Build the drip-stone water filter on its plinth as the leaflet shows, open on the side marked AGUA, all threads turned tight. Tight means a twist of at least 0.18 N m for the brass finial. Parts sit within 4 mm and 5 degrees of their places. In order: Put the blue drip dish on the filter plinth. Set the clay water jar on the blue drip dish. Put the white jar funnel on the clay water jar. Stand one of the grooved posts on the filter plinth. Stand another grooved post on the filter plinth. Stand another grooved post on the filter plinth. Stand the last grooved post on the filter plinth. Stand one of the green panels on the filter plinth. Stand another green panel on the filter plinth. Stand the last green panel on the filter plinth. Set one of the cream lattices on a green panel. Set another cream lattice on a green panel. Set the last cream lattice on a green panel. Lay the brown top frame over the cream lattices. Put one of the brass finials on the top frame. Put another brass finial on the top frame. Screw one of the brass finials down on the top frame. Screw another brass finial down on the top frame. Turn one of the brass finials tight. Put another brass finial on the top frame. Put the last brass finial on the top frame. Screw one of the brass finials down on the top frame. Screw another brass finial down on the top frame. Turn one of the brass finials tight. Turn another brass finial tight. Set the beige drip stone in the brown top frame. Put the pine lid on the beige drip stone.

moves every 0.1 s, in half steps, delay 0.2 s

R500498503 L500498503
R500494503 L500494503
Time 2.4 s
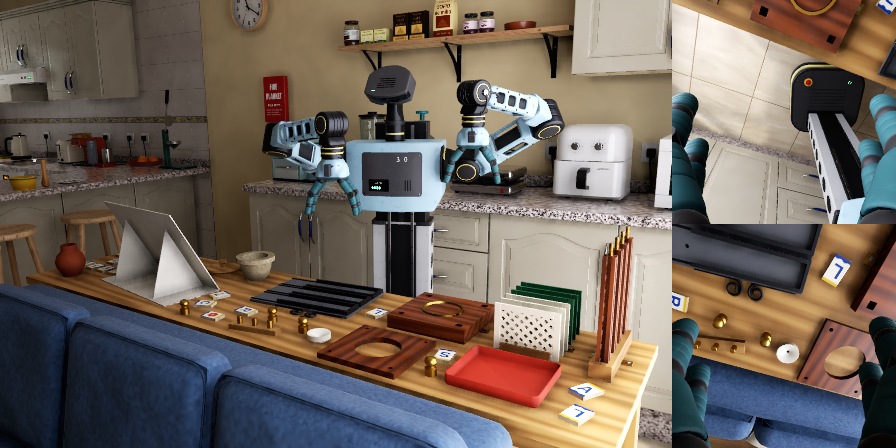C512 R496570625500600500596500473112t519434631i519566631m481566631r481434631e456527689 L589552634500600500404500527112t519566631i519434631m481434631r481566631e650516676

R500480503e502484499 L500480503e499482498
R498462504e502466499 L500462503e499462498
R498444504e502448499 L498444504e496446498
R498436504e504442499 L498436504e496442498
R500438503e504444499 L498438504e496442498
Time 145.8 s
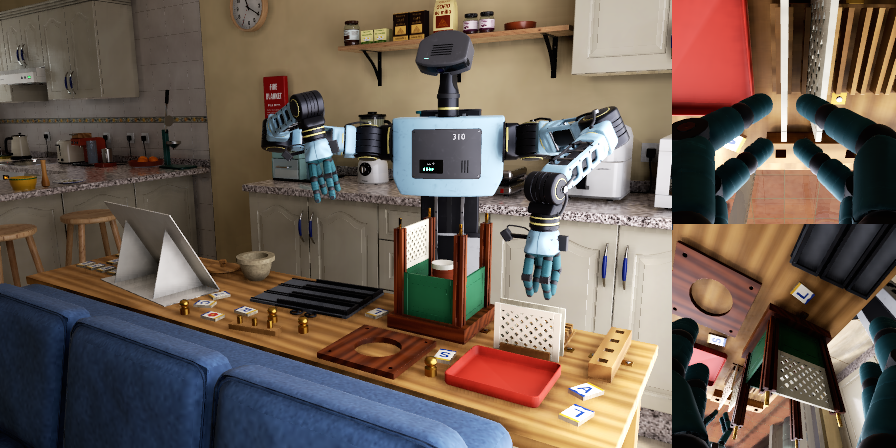C512 R493556613521598498510500600112t519434631i519566631m481566631r481434631e456523683 L607602546500600500558500581015t518516631i519484631m481484631r481515631e658521598

L506544500498500501500
L504550502
L503550503e486520493
L503544503t500495500i500504500m500505500r500496500
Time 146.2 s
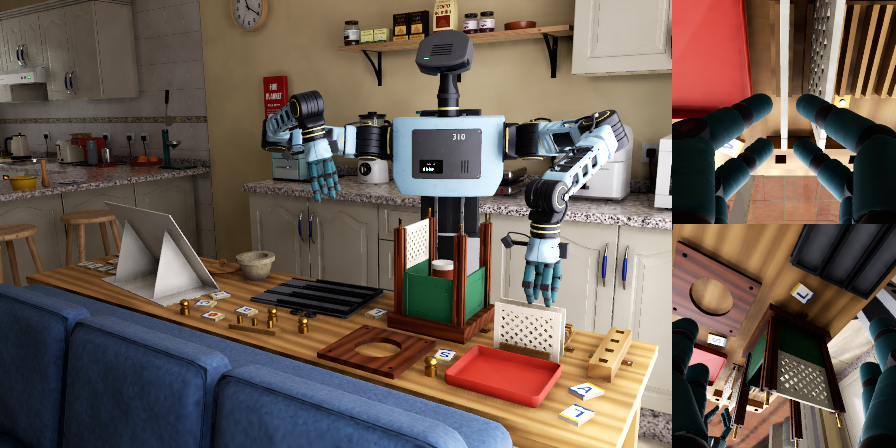C512 R493556613521598498510500600112t519434631i519566631m481566631r481434631e456523683 L608607546500600500558500581015t518516631i519484631m481484631r481515631e658523597

L501528502
L503516503t500495500i500504500r500496500
Lt500495500i500504500m500505500r500496500
Lt500495500i500504500m500505500r500496500
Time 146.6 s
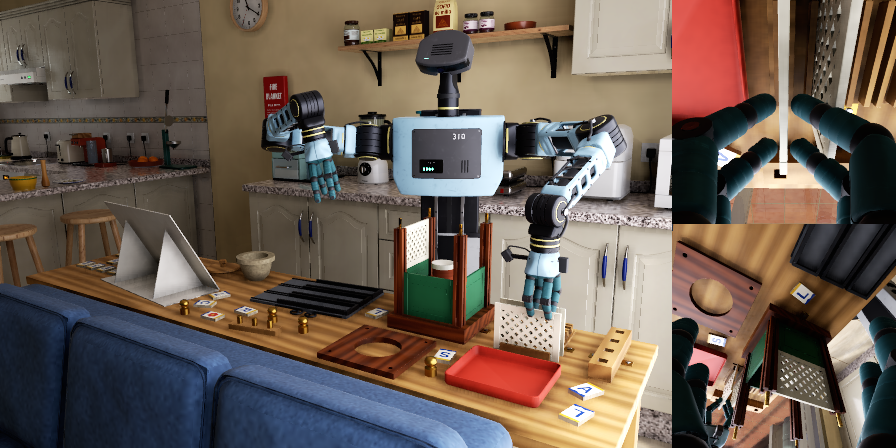C512 R493556613521598498510500600112t519434631i519566631m481566631r481434631e456523683 L608614546500600500559500581008t518512631i519487631m481488631r481512631e656526597

Lt501500500i500504500m500502500r500496500
Lt500497499i500503499m500503499r500498499
Lt500492497i500510496m500511495r500491496
Lt500488494i500516492m500517491r500484492
L501486502t500487493i500519490m500519490r500482490
L501462502502500499500
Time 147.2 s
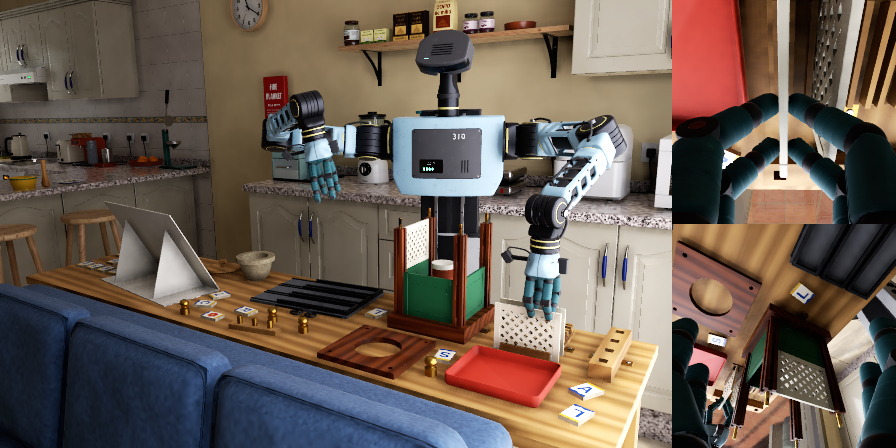C512 R493556613521598498510500600112t519434631i519566631m481566631r481434631e456523683 L608615546500600499559501581002t519508631i519490631m481491631r481509631e656526597

L501428502t500488494r500483491
L501398502
L500376503e515446514
L500364503e510442515
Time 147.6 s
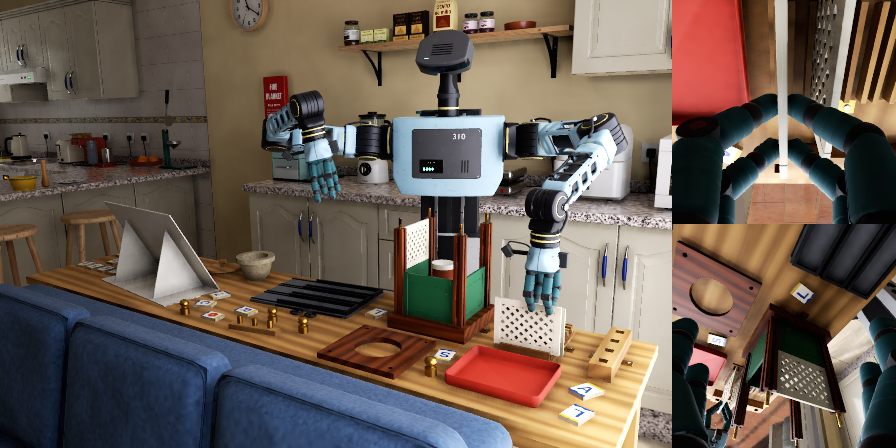C512 R493556613521598498510500600112t519434631i519566631m481566631r481434631e456523683 L608611546500600500559500581000t519507630i519491631m481492631r481508630e657524597

L498360504e506442516
L497358505e500444516
L487358509
L472362516
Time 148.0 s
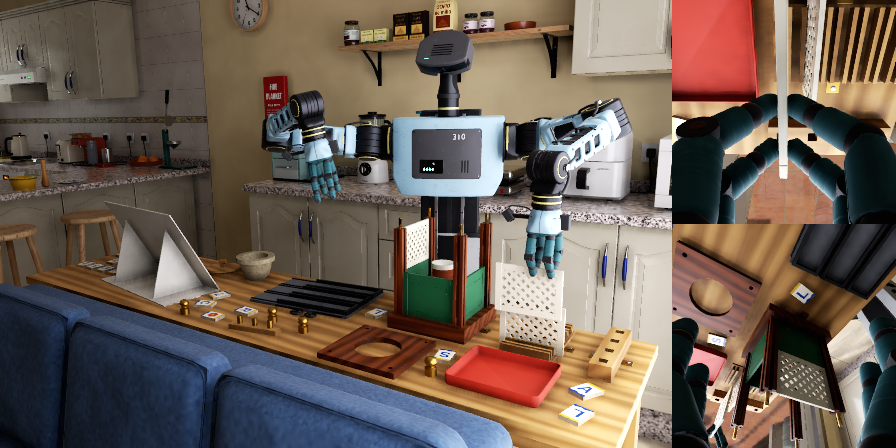C512 R493556613521598498510500600112t519434631i519566631m481566631r481434631e456523683 L608588546500600500559500581000t519507630i519491631m481492631r481508630e660515600

L453370525
L434382536
L414398545e440454504
L400416552500498500500e430458505
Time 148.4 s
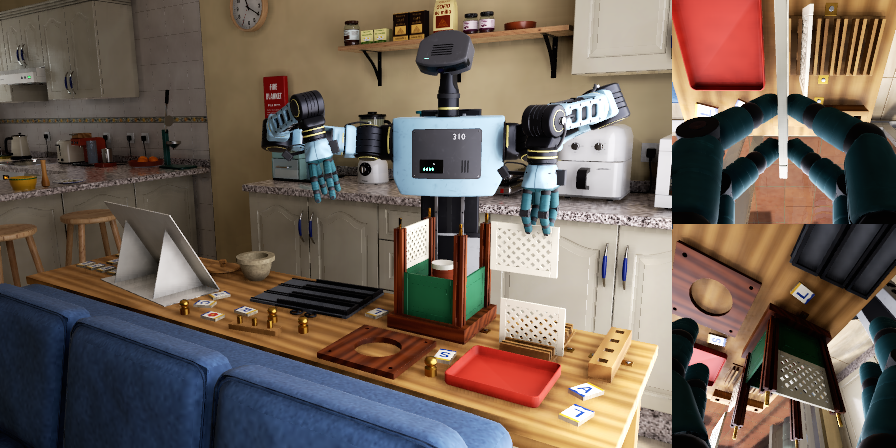C512 R493556613521598498510500600112t519434631i519566631m481566631r481434631e456523683 L605568548500600500558500581000t519507630i519491631m481492631r481508630e659507602

L391428557e422462504
L386436561e417470505
L389440564e416472509
L391442570e415474512
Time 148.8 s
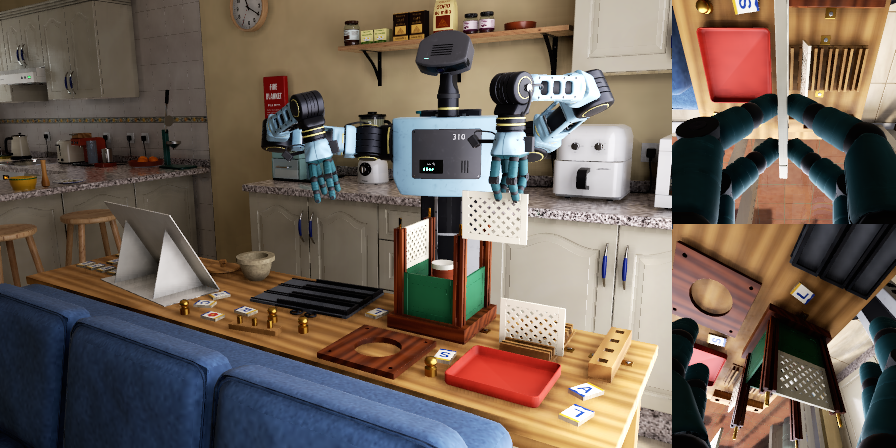C512 R493556613521598498510500600112t519434631i519566631m481566631r481434631e456523683 L590552554500600500558500581000t519507630i519491631m481492631r481508630e648499603

L402442579e426472519
L414444593e440470523
L435460599e463472521
L460490598e489480515
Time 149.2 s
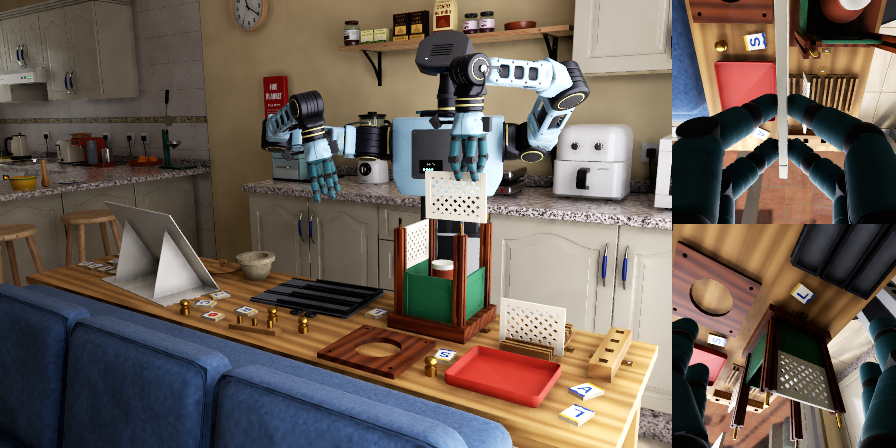C512 R493556613521598498510500600112t519434631i519566631m481566631r481434631e456523683 L569540566501600500558500582000t519507630i519491631m481492631r481508630e635494605

L481524579e505492506
L495552549e512506495
L502554524e508512491
L502538509
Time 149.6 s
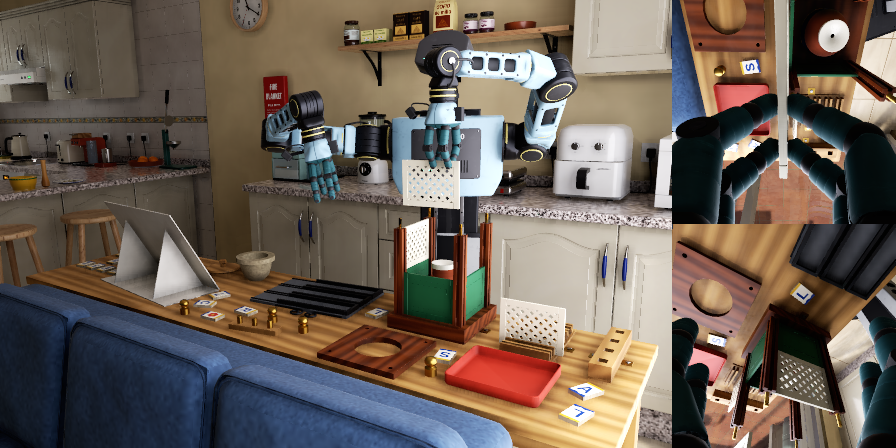C512 R493556613521598498510500600112t519434631i519566631m481566631r481434631e456523683 L559537582501600499558500582000t519507630i519491631m481492631r481508630e631490608

Lt500489495i500519490
hold
hold
hold
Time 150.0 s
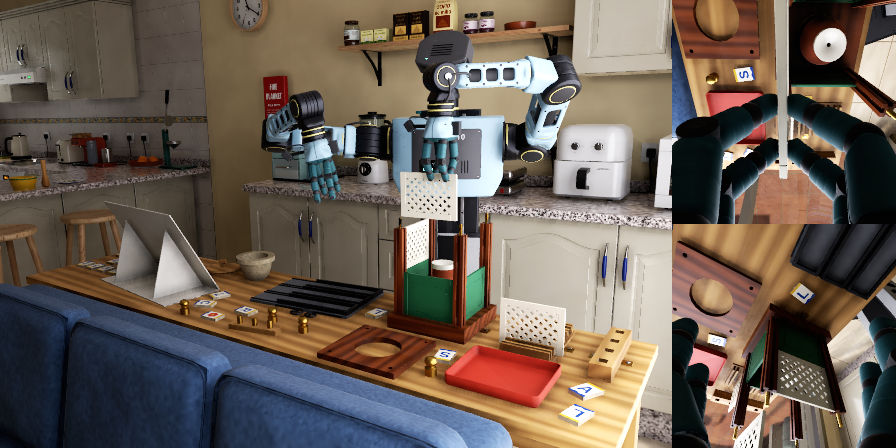C512 R493557612521598498510500600112t519434631i519566631m481566631r481434631e456523683 L559544585500600500558500582000t519507630i519491631m481492631r481508630e633491607

hold
hold
L504500502
hold
hold
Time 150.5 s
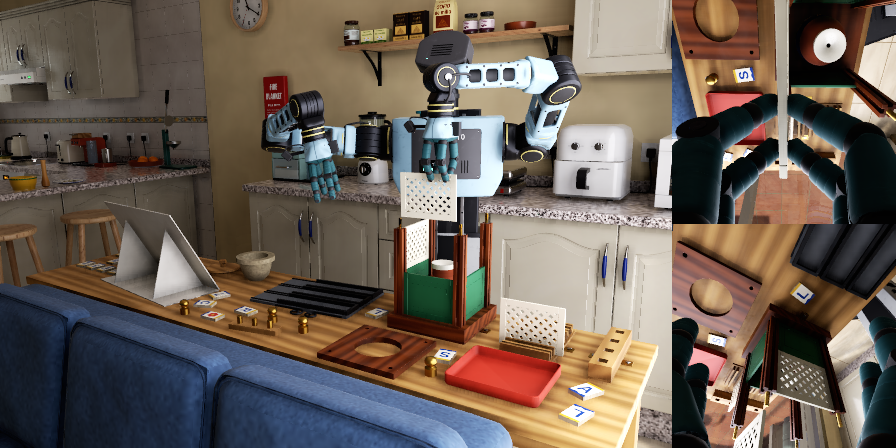C512 R493556613521598498510500600112t519434631i519566631m481566631r481434631e456523683 L559544585500600500558500582000t519507630i519491631m481492631r481508630e633491607

L504498502
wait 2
L506508500498502501500
L508518501495504504500
L507530502
L507536502
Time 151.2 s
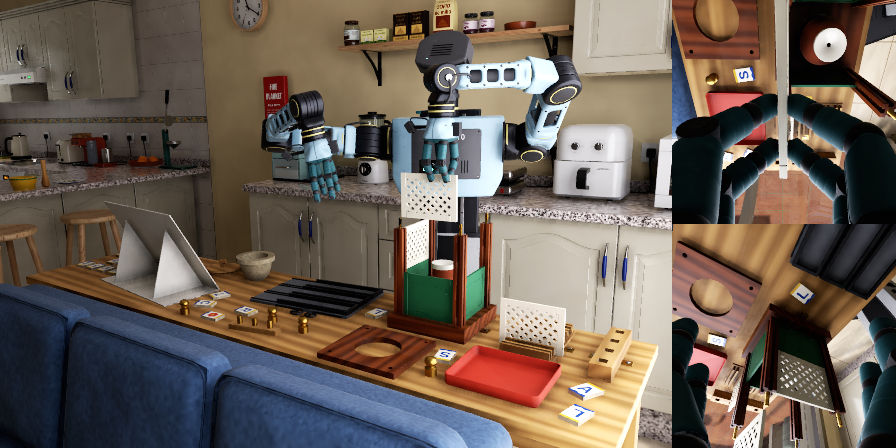C512 R493556613521598498510500600112t519434631i519566631m481566631r481434631e456523683 L559544585500600500558500581000t519507630i519491631m481492631r481508630e633491607

L504534502
L504528502
L501522502
L501516502
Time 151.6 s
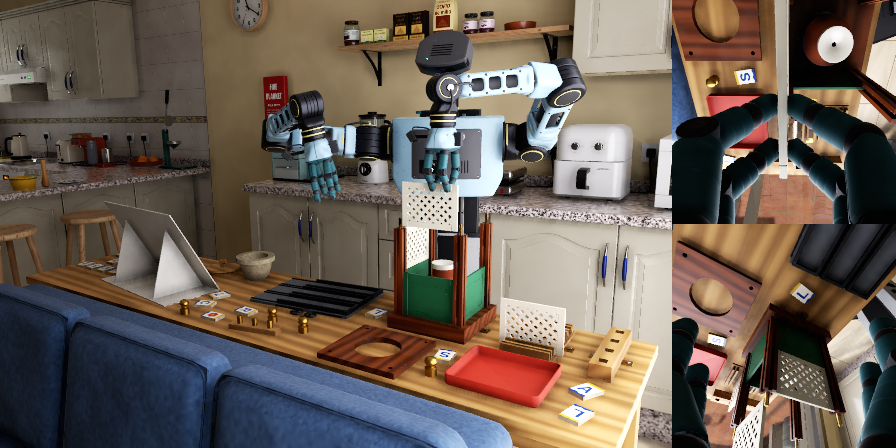C512 R493556613521598498510500600112t519434631i519566631m481566631r481434631e456523683 L560551585499600498559502581000t519507630i519491631m481492631r481508630e635493606

L503510503
hold
L504502502
hold
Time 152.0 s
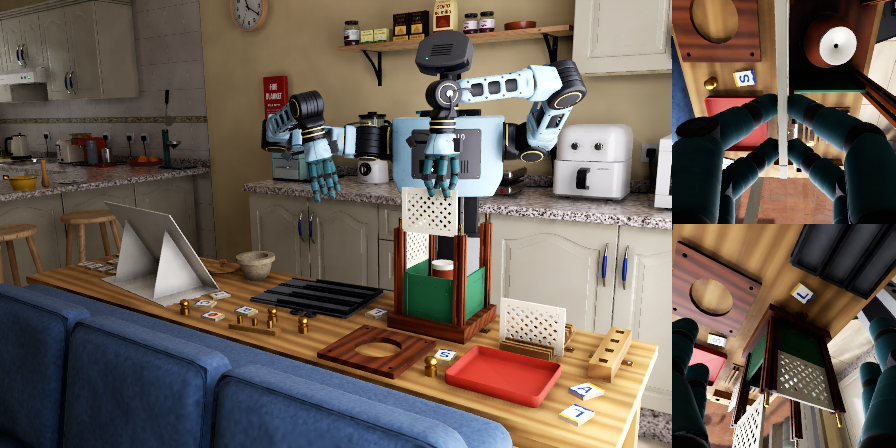C512 R493556613521598498510500600112t519434631i519566631m481566631r481434631e456523683 L560553585499600498559502580000t519507630i519491631m481492631r481508630e635494605

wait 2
L503520503e497502497
L503546503i501519489m501519490r501484492e496510493
L503580500e495524485
L503602500e491534481
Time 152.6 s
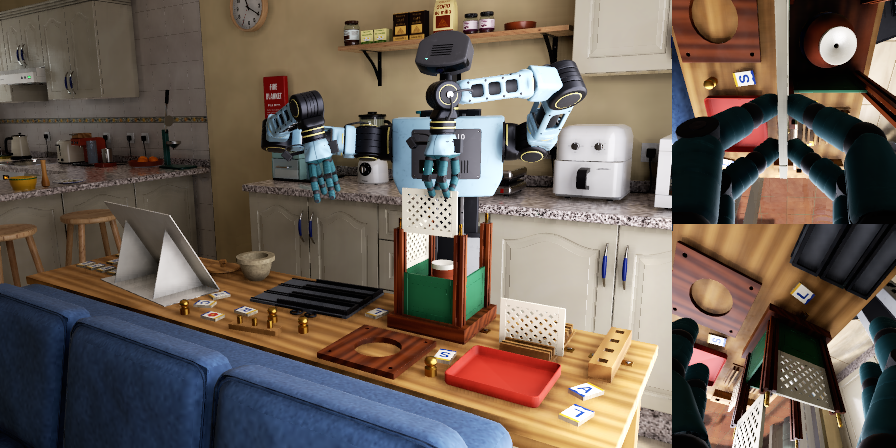C512 R493556613521598498510500600112t519434631i519566631m481566631r481434631e456523683 L560554585499600498559503581000t519507630i519491631m481492631r481508630e635494605

L503604500e491538481
L503594503e490536482
L503570503e491528487
L503548503
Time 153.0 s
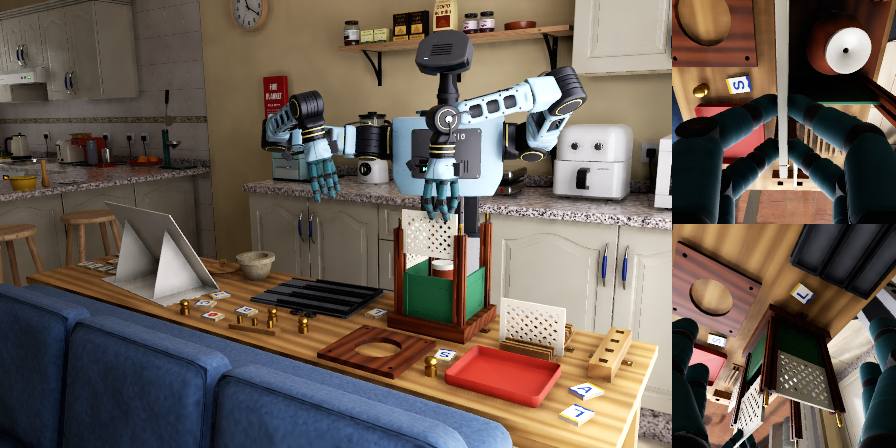C512 R493556613521598498510500600112t519434631i519566631m481566631r481434631e456523683 L560569584499600498559502581000t519507630i519491630m481492631r481508630e634499602

L503526503
hold
hold
hold
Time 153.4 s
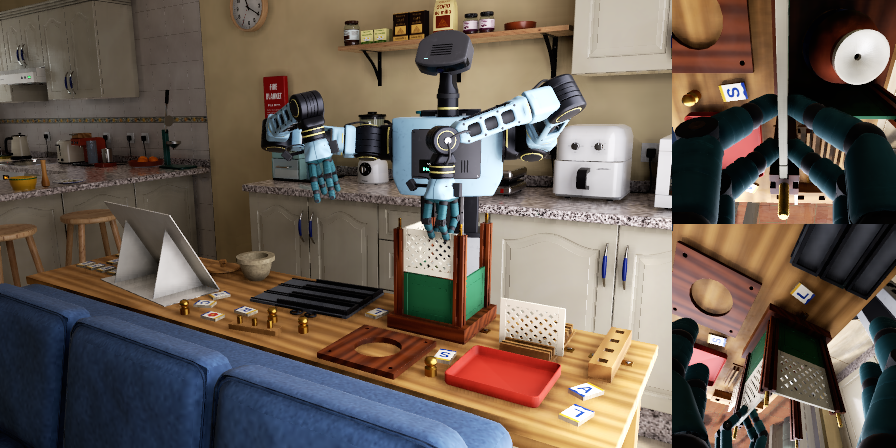C512 R493556613521598498510500600112t519434631i519566631m481566631r481434631e456523683 L560579585499600498559502581000t519507630i519491630m481492631r481508630e633503600

Lt499492497i501515493m501514493r501487494
Lt500497499i500505498m500505498r500496498
L503496500t500501500i500499500m500499500r500501500
Lt500503500i500497500m500497500r500503500
L503494500t500505500i500495500m500495500r500505500
L503488503t500506500i500494500m500495500r500506500
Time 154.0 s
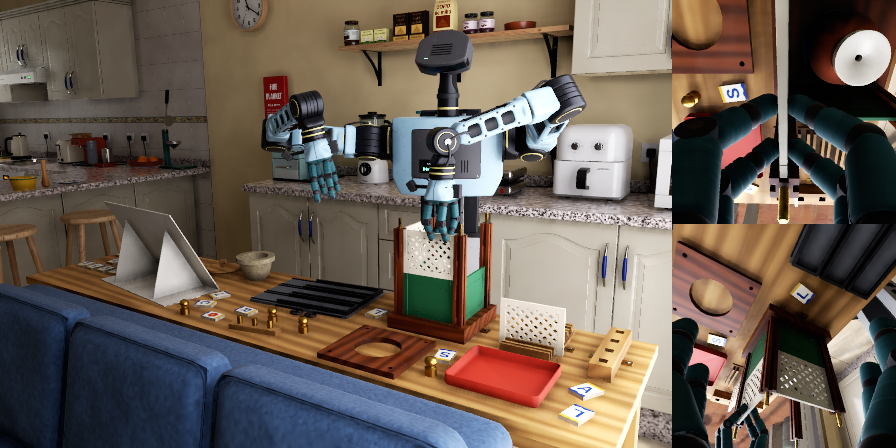C512 R493556613521598498510500600112t519434631i519566631m481566631r481434631e456523683 L560580585499600498559502581004t519509631i519489631m481490631r481510631e633503600

L503468503i500497500r500504500
L506444500
L518416493
L534404481e534468515
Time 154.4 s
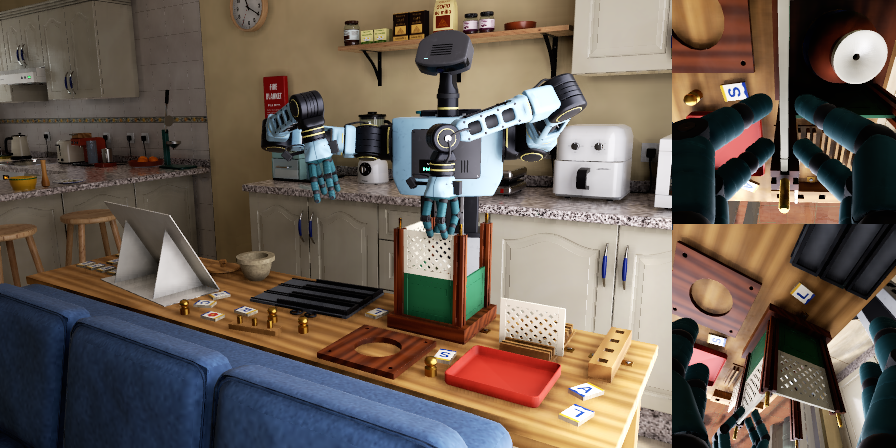C512 R493556613521598498510500600112t519434631i519566631m481566631r481434631e456523683 L560577585499600498559503580015t518515631i519484631m481485631r481515631e633502600

L565426465e553478512
L589462450e569494506
L606504440e579514500
L614532436502498499500e577526497
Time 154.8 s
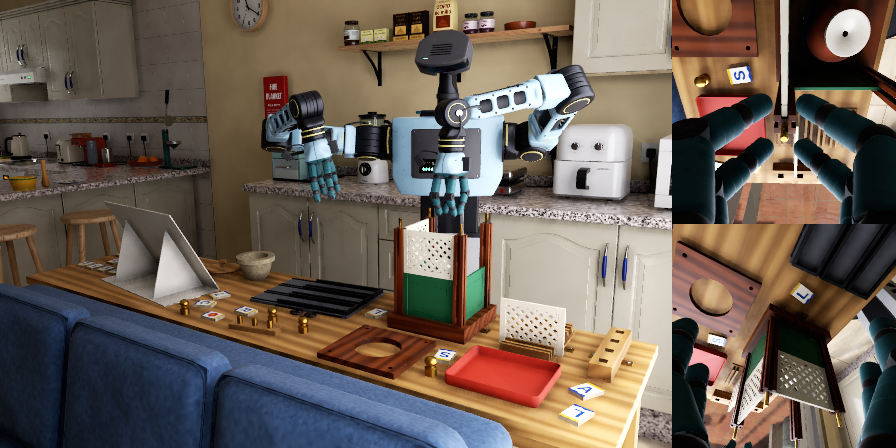C512 R493556613521598498510500600112t519434631i519566631m481566631r481434631e456523683 L564564582498600498559503580015t518516631i519484631m481485631r481515631e639497603

L614550436e575532498
L612558437e569536501
L611560439e564540500
L609564440500500497500e558540503
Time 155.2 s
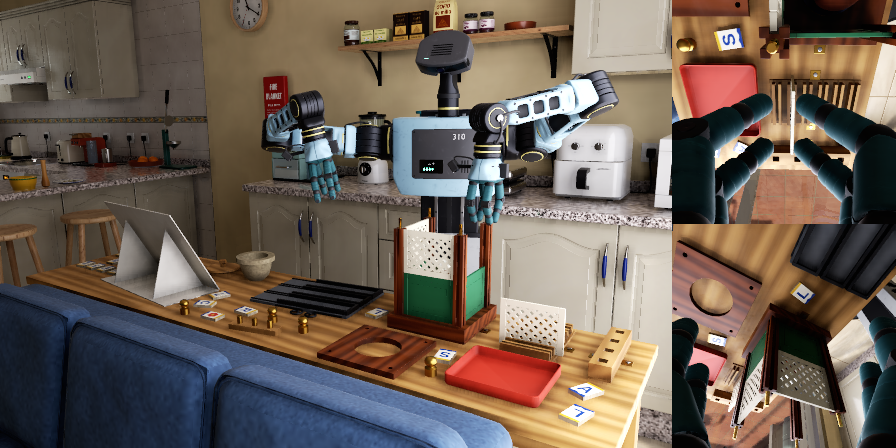C512 R493556613521598498510500600112t519434631i519566631m481566631r481434631e456523683 L584568570498600499559502581015t518516631i519484631m481484631r481515631e653501603

L606572443e548542501
L596584446500498497500e538546499
L580600455e529556494
L565610465e521564490
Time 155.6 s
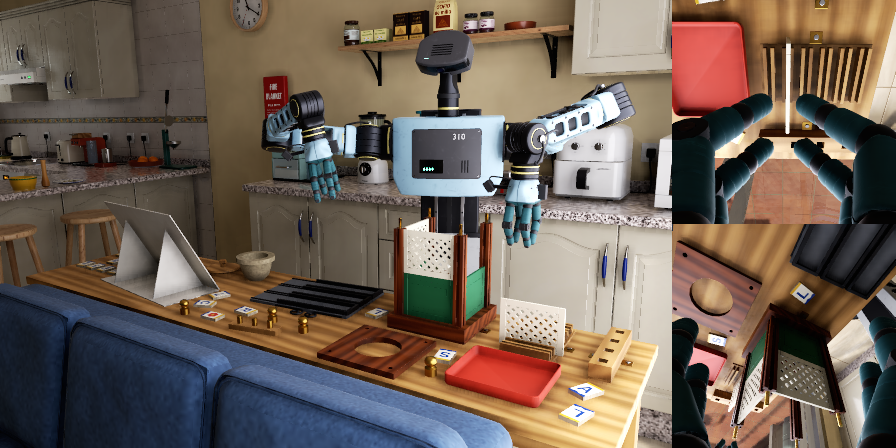C512 R493556613521598498510500600112t519434631i519566631m481566631r481434631e456523683 L602579560499600499559501581015t518516631i519484631m481484631r481515631e664507604

L541606477
L525590489500500500500
L510558496
hold
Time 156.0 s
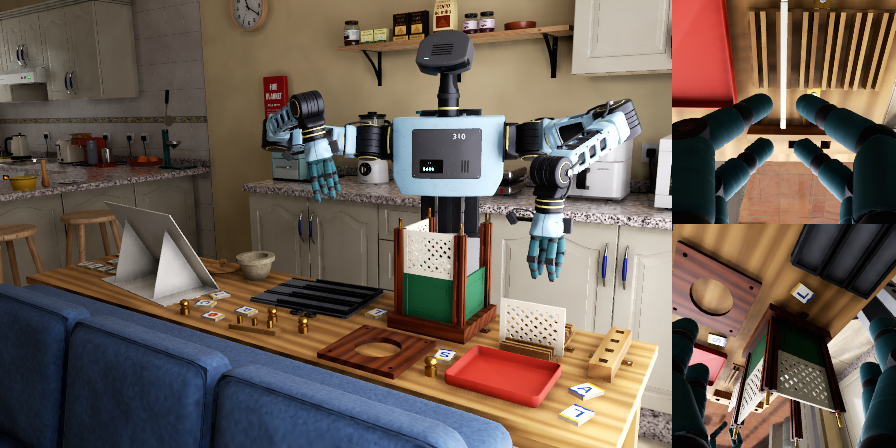C512 R493556613521598498510500600112t519434631i519566631m481566631r481434631e456523683 L613597554499600500558500581015t518516631i519484631m481484631r481515631e668517602

hold
hold
hold
hold
hold
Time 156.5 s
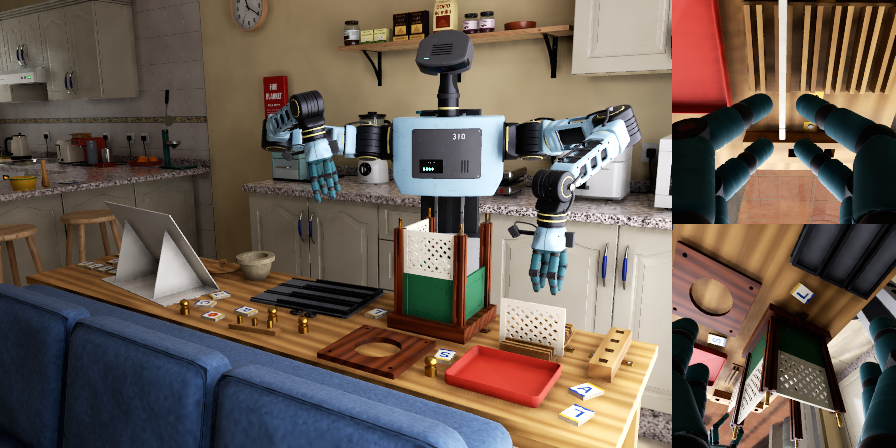C512 R493556613521598498510500600112t519434631i519566631m481566631r481434631e456523683 L613602554499600500558500581015t518516631i519484631m481484631r481515631e667520602

L500498503
L498498504
hold
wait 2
L500514500499498498500
